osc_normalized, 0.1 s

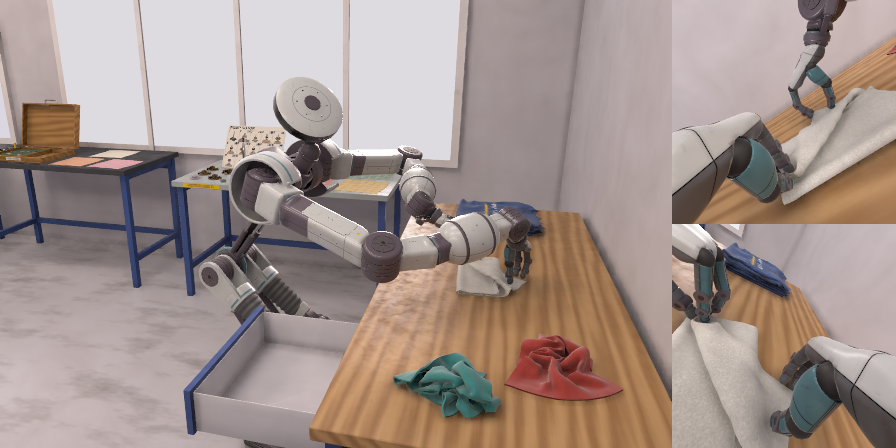R 879 113 831, 0 2 -100, 30 95 2, 46, tips 21 25 154, 30 91 155, 6 91 155. L 693 226 840, 33 6 -94, -93 -15 -33, 0, tips 21 -44 153, 31 -64 155, 5 -63 153. Base. Camera 1023 -1729 1587, -38 87 -31, 92 40 0

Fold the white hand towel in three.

[0.000, 0.000, -0.011, 0.000, 0.000, 0.000, 0.22, 0.000, 0.000, 0.000, 0.000, 0.000, 0.000, 0.000, 0.000, 0.000, 0.000, 0.000, 0.000, 0.000, 0.000, 0.000, 1.00, 0.000, 0.000, 0.000, 0.000, 0.000, 0.000, 0.000, 0.000, 0.000, 0.000, 0.000, 0.000]
